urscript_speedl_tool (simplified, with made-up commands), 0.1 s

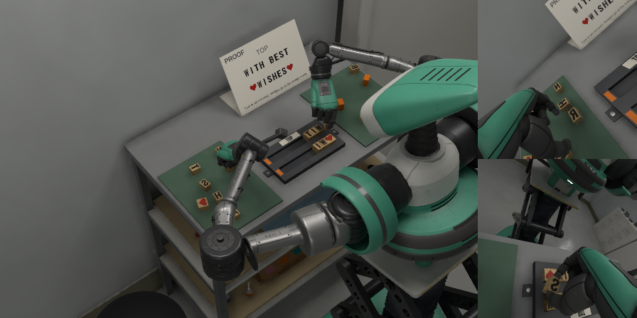R 202 1396 1380, 0 100 0, 12 0 -99, 13, tips 16 27 124, 16 65 125, 7 45 63, -10 43 56, -22 41 51. L -63 1394 1199, 0 100 0, 53 0 -85, 29, tips 15 -16 124, 15 -78 125, 6 -44 74, -10 -40 66, -22 -39 59. Base. Camera 2315, -3 75 66, 100 5 0

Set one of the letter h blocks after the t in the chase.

right: speedl(in_tool([-0.198, 0.131, 0.025, 0.01, -0.01, -1.32]), a=5)
right: rq_move(255)
right: set_thumb([0.000, 0.000, 0.000])
right: set_index([0.000, 0.000, 0.000])
right: set_middle([0.000, 0.000, 0.000])
right: set_ring([0.000, 0.000, 0.000])
right: set_little([0.000, 0.000, 0.000])
left: speedl(in_tool([-0.210, 0.051, 0.025, 0.00, 0.00, 0.17]), a=5)
left: rq_move(177)
left: set_thumb([0.000, 0.000, 0.000])
left: set_index([0.000, 0.000, 0.000])
left: set_middle([0.000, 0.000, 0.000])
left: set_ring([0.000, 0.000, 0.000])
left: set_little([0.000, 0.000, 0.000])
set_base([0.000, 0.000, 0.00])
